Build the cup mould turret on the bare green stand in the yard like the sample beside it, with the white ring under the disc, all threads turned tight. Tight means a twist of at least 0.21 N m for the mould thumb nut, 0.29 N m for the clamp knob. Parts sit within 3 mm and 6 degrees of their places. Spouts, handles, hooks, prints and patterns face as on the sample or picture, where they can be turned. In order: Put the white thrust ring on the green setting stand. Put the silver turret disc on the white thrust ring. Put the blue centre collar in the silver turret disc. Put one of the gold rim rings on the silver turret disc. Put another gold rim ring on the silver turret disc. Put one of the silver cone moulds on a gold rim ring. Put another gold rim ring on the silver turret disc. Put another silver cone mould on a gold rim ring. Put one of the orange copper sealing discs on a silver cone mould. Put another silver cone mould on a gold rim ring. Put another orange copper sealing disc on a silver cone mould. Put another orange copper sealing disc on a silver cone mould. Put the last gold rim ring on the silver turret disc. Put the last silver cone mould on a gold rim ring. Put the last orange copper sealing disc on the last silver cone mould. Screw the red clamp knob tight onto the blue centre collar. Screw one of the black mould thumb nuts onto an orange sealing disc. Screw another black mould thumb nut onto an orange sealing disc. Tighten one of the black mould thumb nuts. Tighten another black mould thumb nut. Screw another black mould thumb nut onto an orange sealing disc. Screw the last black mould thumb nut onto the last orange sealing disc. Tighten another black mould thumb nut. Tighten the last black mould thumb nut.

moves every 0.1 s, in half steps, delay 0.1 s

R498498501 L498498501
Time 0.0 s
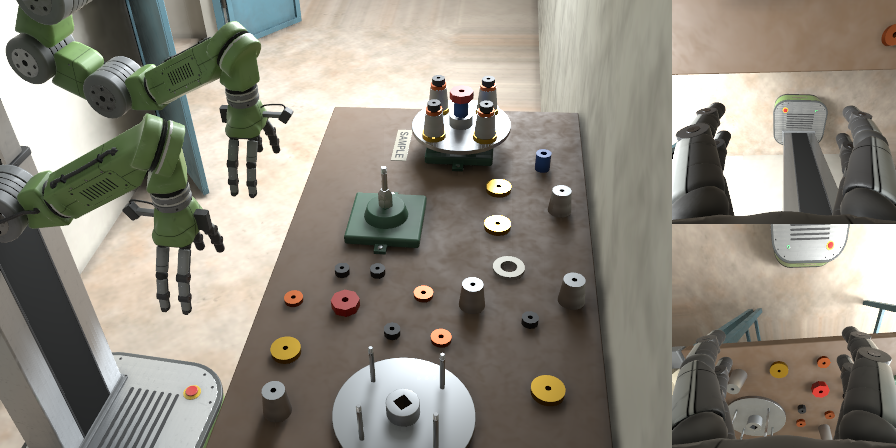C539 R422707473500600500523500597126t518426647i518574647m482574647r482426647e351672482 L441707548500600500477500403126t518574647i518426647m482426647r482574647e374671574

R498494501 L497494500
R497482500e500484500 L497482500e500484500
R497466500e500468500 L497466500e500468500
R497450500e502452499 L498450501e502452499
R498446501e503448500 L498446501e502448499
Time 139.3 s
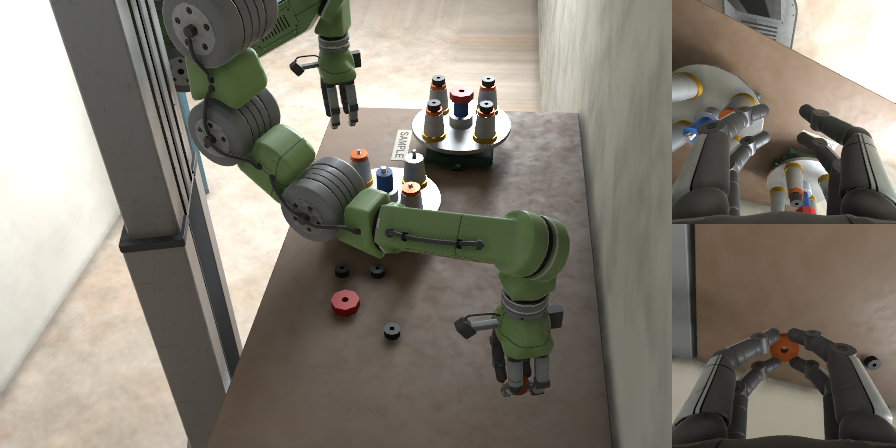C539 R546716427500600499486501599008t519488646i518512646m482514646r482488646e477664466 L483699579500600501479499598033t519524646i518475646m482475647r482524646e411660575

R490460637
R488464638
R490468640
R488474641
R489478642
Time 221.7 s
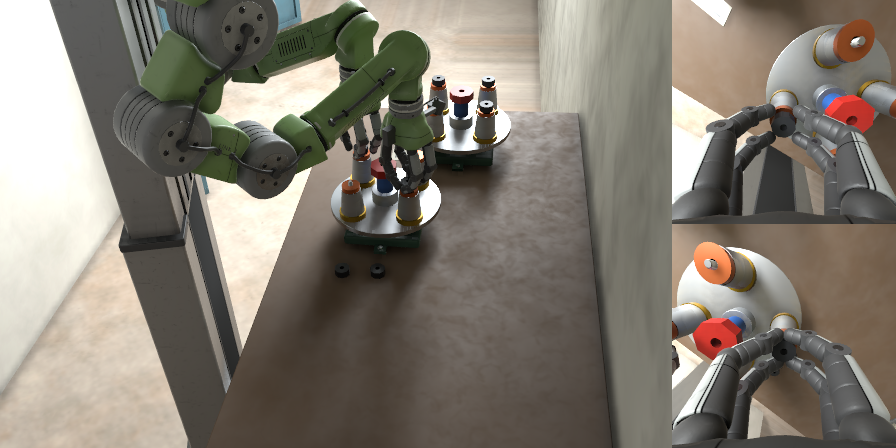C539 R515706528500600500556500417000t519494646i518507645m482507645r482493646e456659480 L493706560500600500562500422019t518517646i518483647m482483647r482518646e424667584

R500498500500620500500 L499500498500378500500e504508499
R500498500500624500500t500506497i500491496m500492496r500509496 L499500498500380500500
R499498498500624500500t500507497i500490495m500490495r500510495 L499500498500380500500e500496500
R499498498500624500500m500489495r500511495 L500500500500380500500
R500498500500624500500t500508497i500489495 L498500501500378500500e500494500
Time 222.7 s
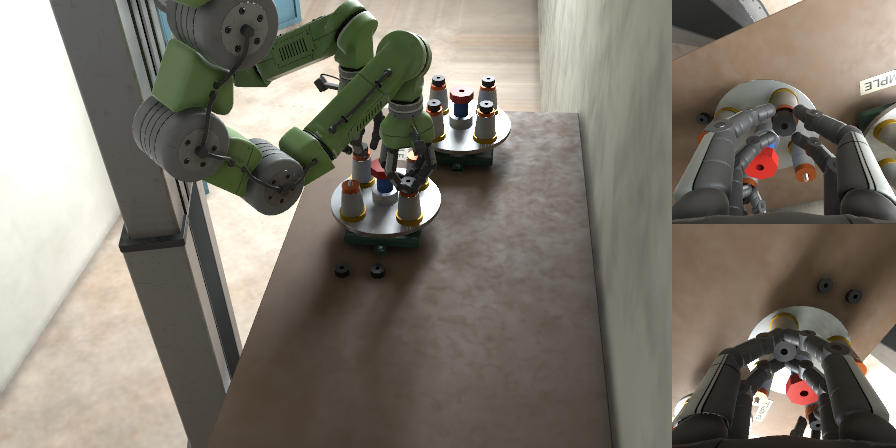C539 R515706528500600500400500498000t519494646i518506646m482507645r482494646e457665481 L493706560500600500534500594019t518517646i518483647m482483647r482517646e424668584

R497498500500624500500e501504502 L499500498500378500500e500496500
R500498500501624502500e501498502 L499498498500378500500
R499498498501622502500t499508496e500494500 L499498498500380500500e500500500
R499498498500622500500e500498500 L497500500499380498500e499498498
R498498501500616500500 L497500500500380500500
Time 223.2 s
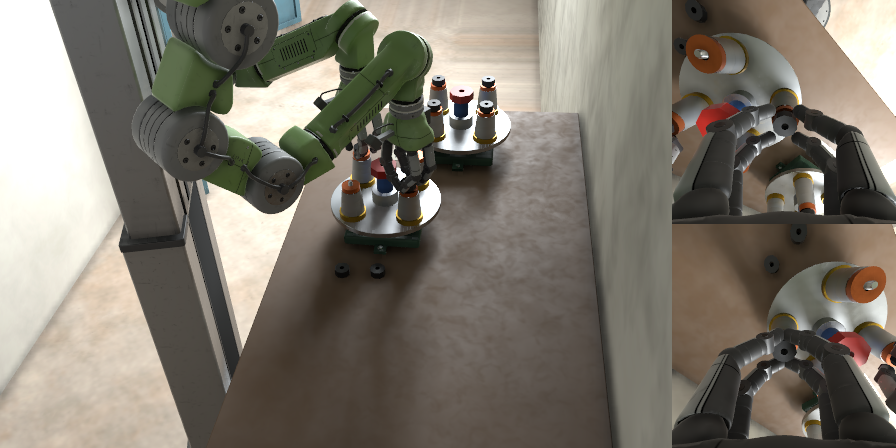C539 R515706527500600500452500587000t519495646i518506646m482507645r482495646e457665481 L493706560500600500434500575019t518517646i518483647m482483647r482517646e424668584

R498498501500606500500e500504500 L497500500500378500500e500506500
R500498500500576500500 L500498500500378500500e500500500
R500498500500544500500 L500500500500380500500
R498498501500520500500t500506497i500490496m500491496r500509496 L500500500500386500500
Ri500492497m500492497r500508497 L500498500500398500500
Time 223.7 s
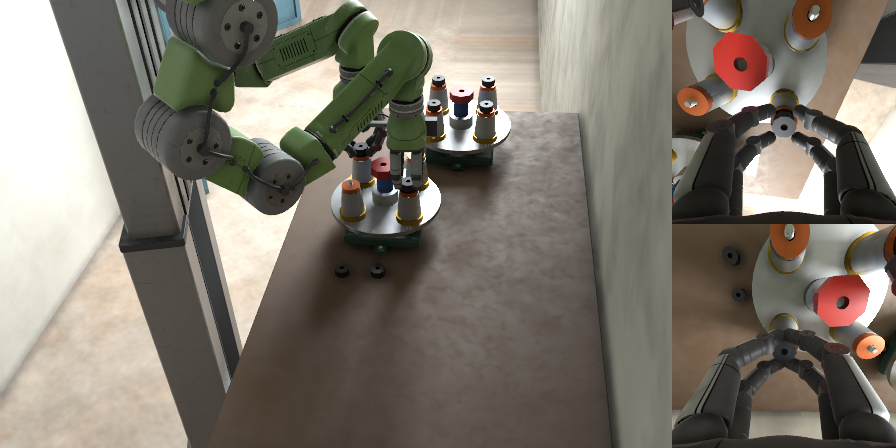C539 R514706528500600500518500598000t519494646i518506646m482507645r482495646e457667482 L493706560500600500402500479019t518517646i518483647m482483647r482517646e425670584

Rt500505498m500493497r500507497 L500500500500426500500
Rt499506498i500491496m500491497r500509496 L499500498500456500500
Rt499507497i500490495m500490496r500510495
Rt499506497i500492496m500492497r500508496 L497498500500494500500
hold
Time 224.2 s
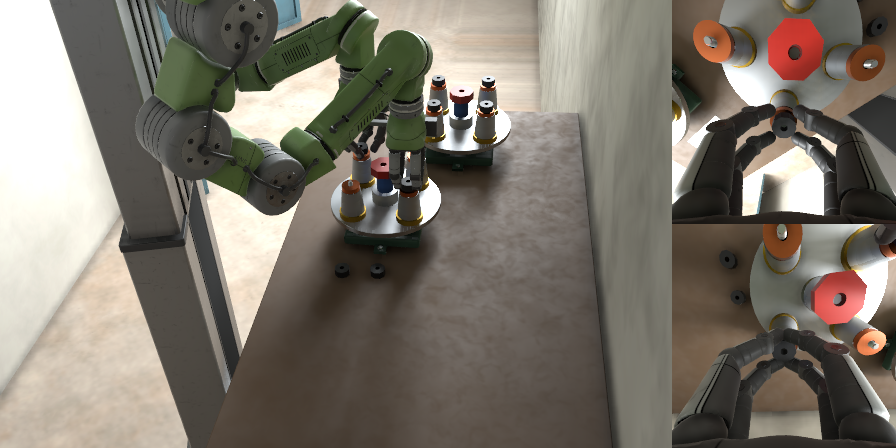C539 R515706528500600500519500598000t519494646i518506646m482506646r482494646e457667482 L493706560500600500423500437019t518517646i518483647m482483647r482517646e426671583

hold
Ri500492497 L498500501500498500500t500498500i500503500m500503500r500498500
R499498498500498500500t500502499i500497498m500497498r500504498 L498500501502494499500t500495500i500505500m500505500r500495500
R499498498500496500500t500495500i500505500m500505500r500496500 L498500501502492499500
R500498500500490500500t500490501i500510501m500510501r500490501 L497500500499492498500t500495500i500505500m500505500r500495500
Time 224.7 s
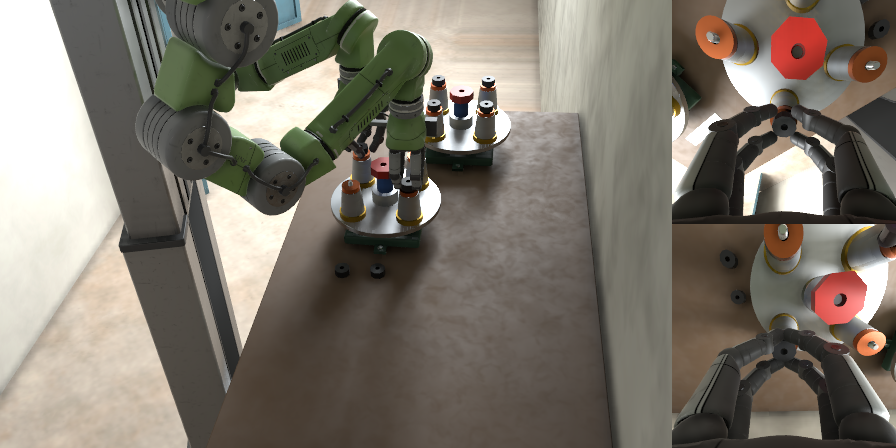C539 R515706528500600500517500598000t519493646i518507646m482507646r482493646e457666482 L493706560500600500425500434011t518513646i518486647m482486647r482514646e425671584

R500498500502468499500t500489501i500511501m500510501r500489501 Lt500495500i500505500m500505500r500495500
R499500498500442500500t499491501i500510501m500510501r500490501 L499498498500502500500t500498500i500505500m500505500r500495500
R499500498500412500500i500504500m500504500r500496500 Lt500501500i500505500m500505500r500495500
R497498500500390500500t500500499i500501500m500501500 L500500500500508500500i500500499m500500499r500495500
R497498500500378500500t500501500i500499500m500499500e492472494 L499500498500528500500t500495499i500505498m500505498r500496498e499502498
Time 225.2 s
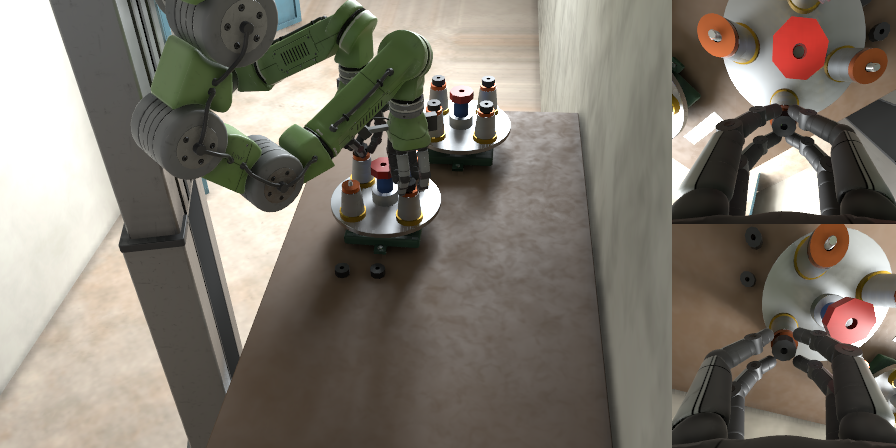C539 R515706528500600500460500592021t518482647i518518647m482518647r482482647e457664481 L493706560500600500425500434006t518512647i518490647m482490647r482510647e425671584

R497500500500376500500 L499500498500556500500t500491497i500510495m500510495r500491495
R499500498500376500500t500501500 L499500498500586500500i500511495r500491495
R499500498502376499500 L500500500500608500500i500512495m500509496r500490495
R499498498502376499500 L499498498500620500500t500495497m500508496
R499498498500376500500 L497498500500622500500t500494497i500511496m500509496r500490496
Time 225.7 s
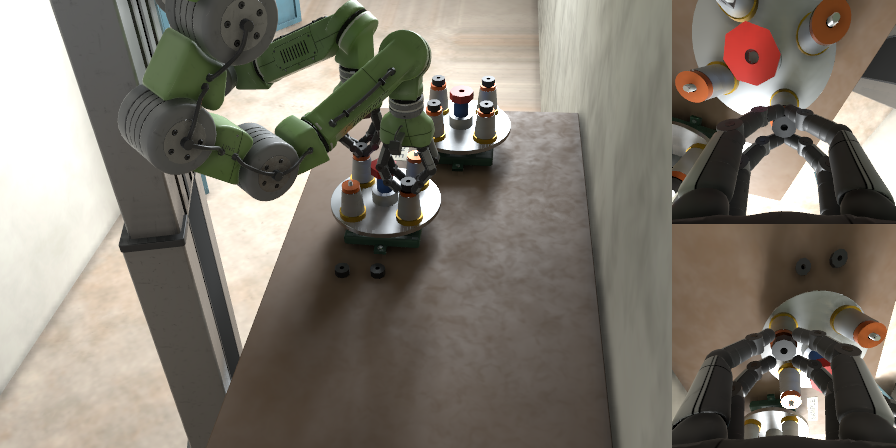C539 R514706528500600500400500507018t518483647i518517647m482517647r482483647e456658480 L493706560500600500400500504000t519507646i518493645m482494645r482507645e425669584

R500498500500376500500 L497498500500622500500t500493497i500512495m500511495r500489495
R500500500502376499500 L499498498500622500500
R497500500502376499500 L499498498500624500500
R497498500500376497500e500510500 L497498500499624498500r500489495
R497498500499376498500 L497498500499622498500
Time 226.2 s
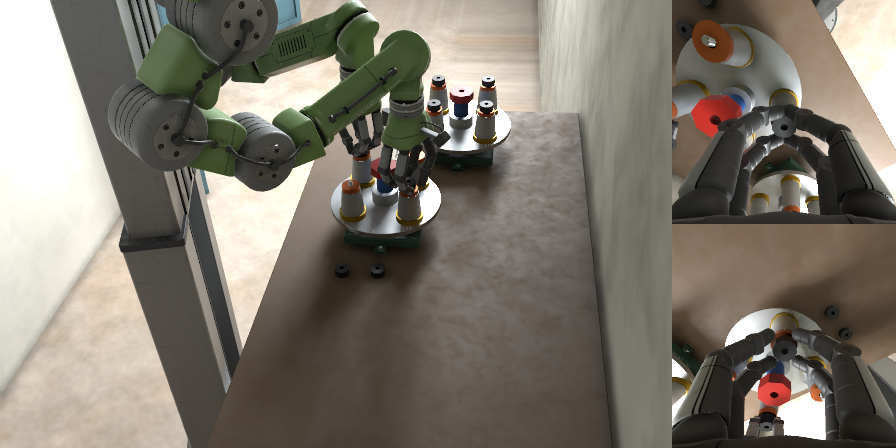C539 R515706528500600500448500414018t518483647i518517647m482517647r482483647e455654480 L493706560500600500457500590000t519506645i518494646m482495645r482506645e423664584

R499498498500376500500e501510502 L497498500500622500500
R499500498500376500500e500504500 L497498500502622499500e498488501
R499500498500376500500 L497498500500622500500e500502500
R497500500500382500500e500504500 L497498500500622500500
R498498501500394500500 L498498501500622500500e500498500
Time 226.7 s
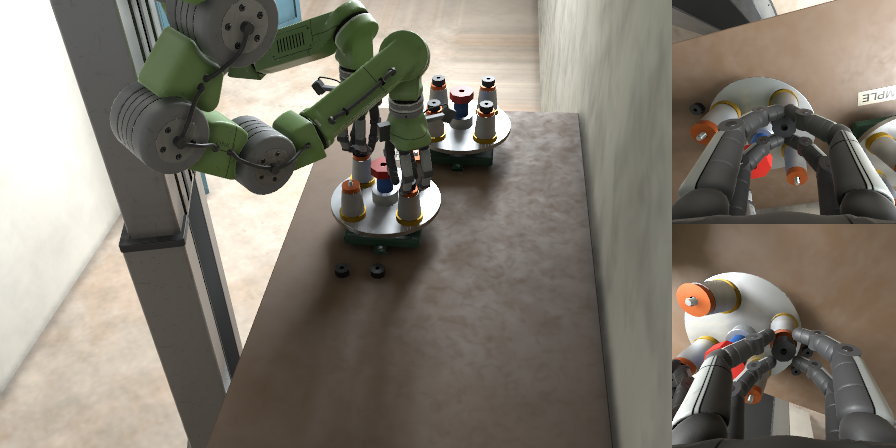C539 R515706528500600500551500414018t518483647i518517647m482517647r482483647e455655480 L493706560500600500559500581000t519506645i518494646m482495645r482506645e422662585

R499500498500424500500 L498498501502624499500
R497498500500454500500 L498498501502624499500e500500500
R499500498500480500500 L498498501500622500500e500502500
L498498501500622500500e500502500
R500498500 L500498500500622500500e500500500
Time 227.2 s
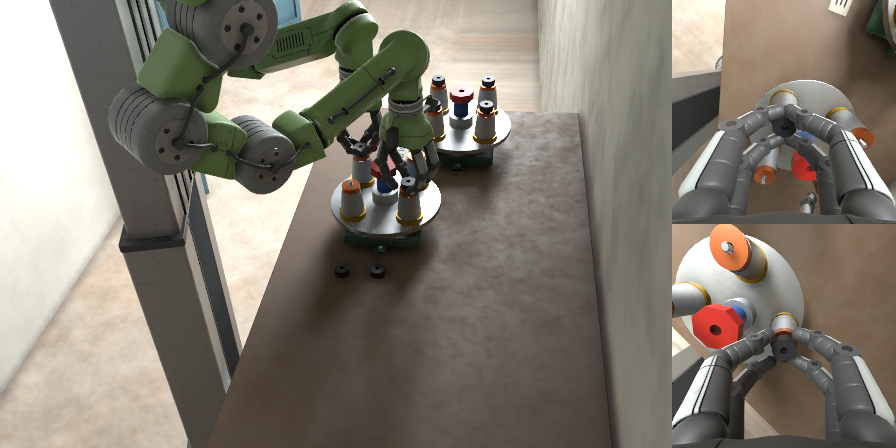C539 R515706527500600500580500440018t518483647i518517647m482517647r482483647e455655480 L493706560500600500599500486000t519506645i518494646m482495645r482507645e422662585

L500498500500624500500e500500500
L500498500500624500500e500500500
L500498500500622500500e497498500
L500498500500622500500e497500500
L500498500500622500500e500502500
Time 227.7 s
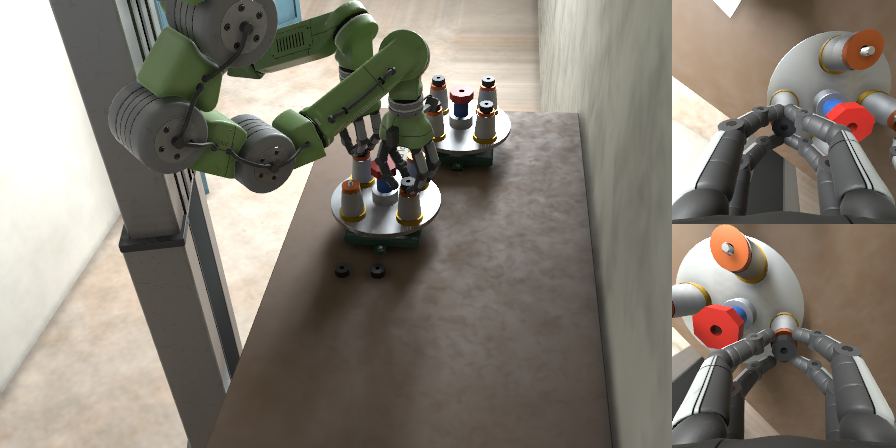C539 R514706528500600500580500440018t518483647i518517647m482517647r482483647e455654480 L493706560500600500535500406000t519506645i518494646m482495645r482507645e422661585

L500498500500616500500
L500498500500604500500
L499498498500576500500
L499498498500546500500
L499498498500520500500t499495498i500509496m500509496r500490496
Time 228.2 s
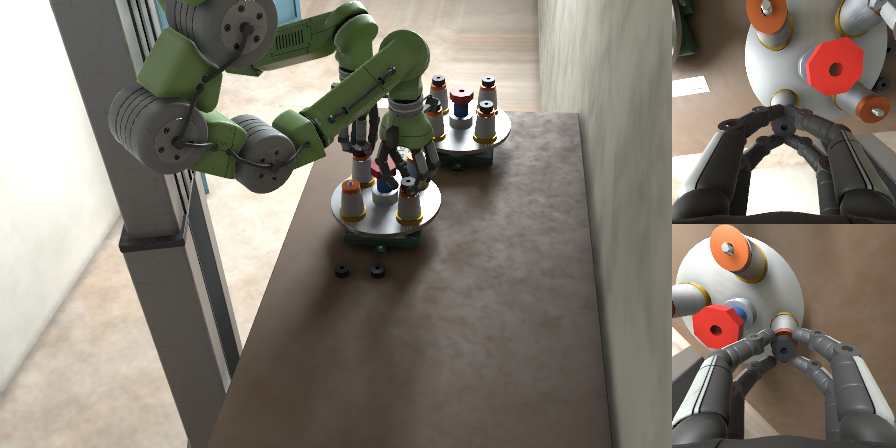C539 R514706528500600500580500440018t518483647i518517647m482517647r482483647e455655480 L493706560500600500459501409000t519506645i518494646m482495645r482507645e422659585

Lt499496498i500508497m500507497r500492497
hold
hold
R499500498500510500500t500505500i500495500m500495500r500505500 Lt500498499i500506498m500505498r500494498
R500500500500518500500 L500498500500498500500t500506500i500496499m500495499r500504499
R500500500500522500500t500505500i500495500m500495500r500505500 L499498498500494500500t500515501i500485501m500484501r500514501
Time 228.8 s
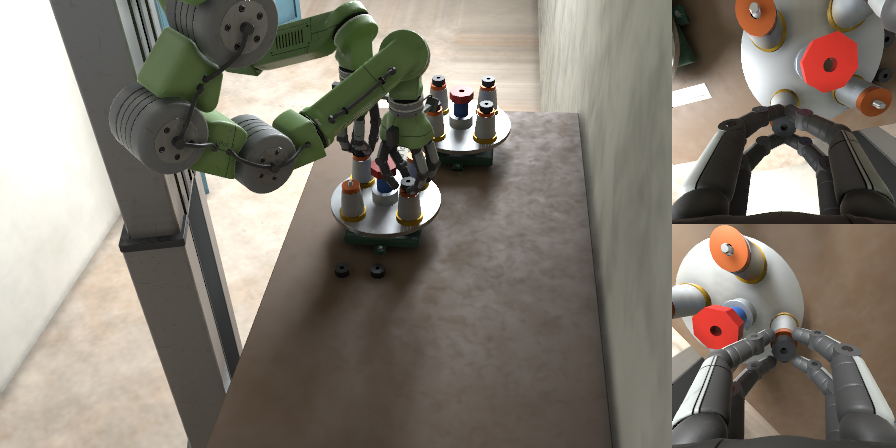C539 R515706528500600500577500436014t518485647i518515647m482515647r482484647e455655480 L493706560500600500457500410000t519507646i518493646m482494646r482507646e422659585

R497500500500520500500t500505500i500494500m500495500r500506500 L499500498500490500500t499517501i500482501m500481501r500518501
R497498500502514499500t500505500i500495500m500495500r500505500 L499500498500470500500t499513501i500482501m500483501r500518501
R500498500502508499500t500499500i500494500m500495500r500506500 L498500501500444500500i500491500m500492500r500509500
R499500498500504500500t500499500i500499500m500500499r500506500 L498500501500412500500i500497500m500497500r500503500
R499500498500506500500t500504499i500495498m500495498r500505498 L500502500500390500500
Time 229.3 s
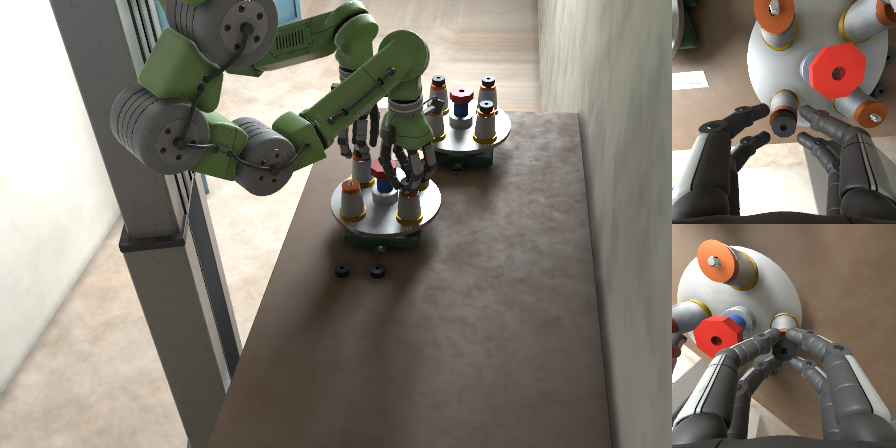C539 R515706528500600500568500427004t518489647i518509647m482511648r482490648e455656480 L493706560500600500485500401035t518525647i518474647m482475646r482526646e422661585

R498500501500528500500t500509497i500491495m500490495r500509495 L499502498500380500500r500499500
R500500500500554500500t500509497i500490495m500489496r500509495 L499500498500378500500
R500498500500584500500t500507497i500490496m500490496r500509496 L499500498500378500500
R499498498500606500500t500506497i500490496m500490496r500509496 L499500498500378500500
R500498500500618500500t500507497i500489495m500490496r500510495 L497500500500378500500
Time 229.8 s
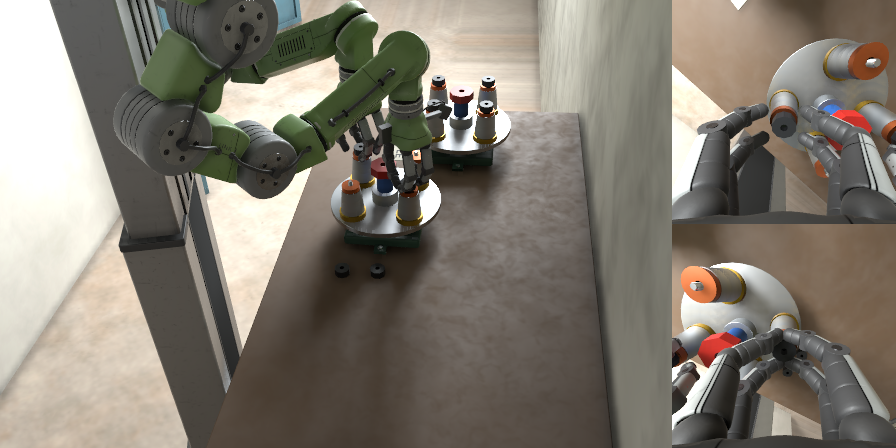C539 R515706528500600500530500404000t519493646i518506646m482507646r482494646e456659480 L493707560500600500579500438035t518525647i518475647m482475646r482525646e424667584

R500498500500620500500t500508496i500488494m500488495r500512494 L497500500500378500500e504508499
R500498500500620500500 L500500500500378500500
R500498500500620500500 L500498500500378500500e502496499
R500498500500620500500 L500498500500378500500
R500496500500620500500i500490495 L497500500500378500500e500494500
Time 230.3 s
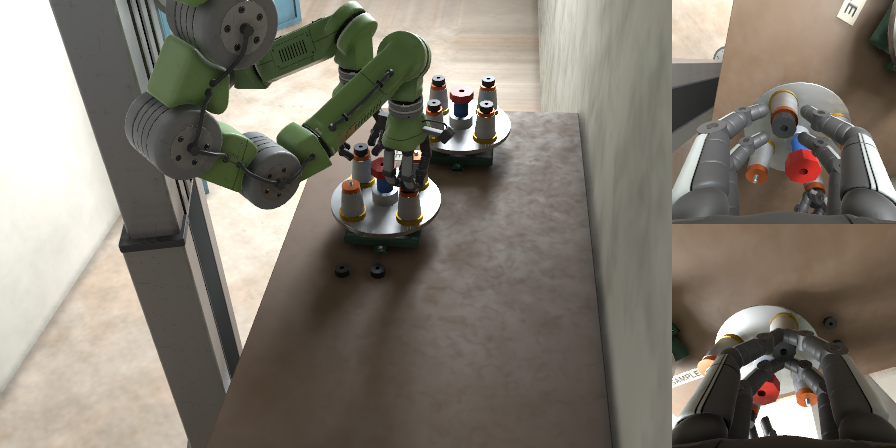C539 R514706528500600500432500427000t519495645i518504645m482505645r482495645e457664481 L493706560500600500592500540035t518525647i518475647m482475646r482525646e424669584

R500496500500620500500r500510495e503506503 L499502498500376500500
R500496500500620500500 L499500498500376500500e500496500
R500496500500620500500e501498502 L499498498500378500500
R500496500500620500500 L497498500498378501500e497492500
R500496500500620500500e500494500 L500500500500378500500
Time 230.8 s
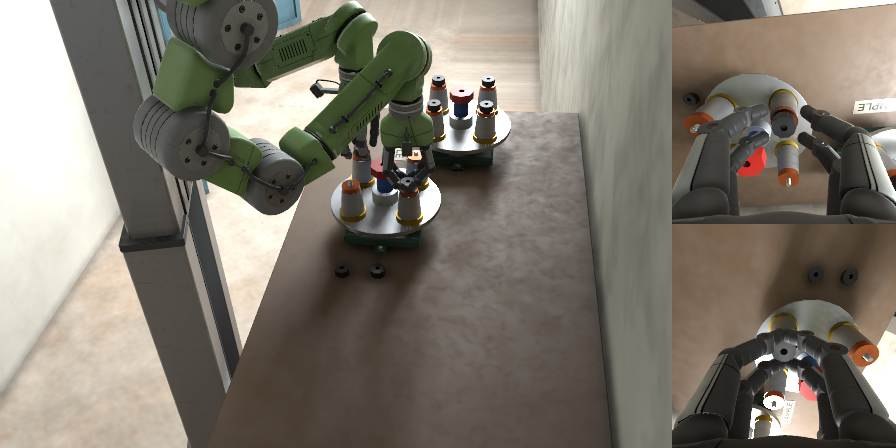C539 R514706528500600500403500524000t519496645i518504645m482505645r482496645e457666481 L493707560500600500508500600035t518525647i518475647m482475646r482525646e424669584

R500496500500620500500 L500500500500376500500e500496500
R500496500500620500500e500496500 L499500498500376500500e498500501
R499496498500620500500e500498500 L497500500500378500500e497496500
R499496498500614500500e499492498 L500500500500378500500
R499498498500602500500 L498500501500378500500e500500500
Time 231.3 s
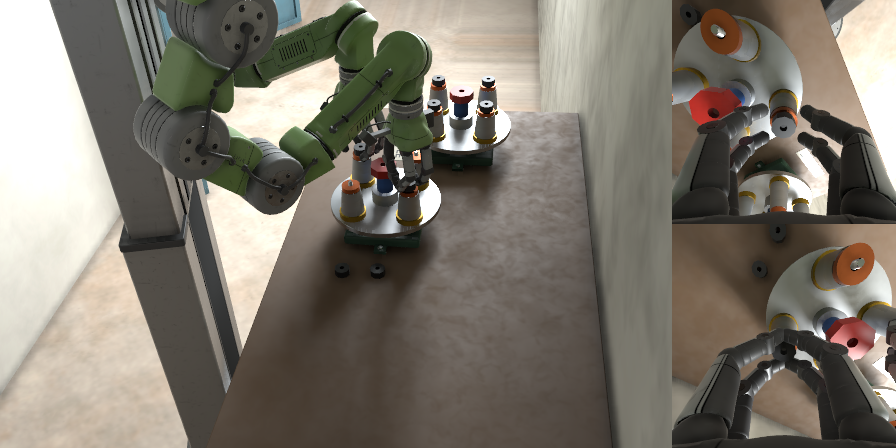C539 R515706528500600500472500596000t519496645i518504645m482505645r482496645e457666481 L493707560500600500416500554035t518525647i518475647m482475646r482525646e424669584

R499496498500572500500 L497498505502376499500e493496501
R499496498500544500500e500494500 L492498512502378499500
L486500515499384498500
R499496498500506500500 L482500513499396498500
L485500508500426500500
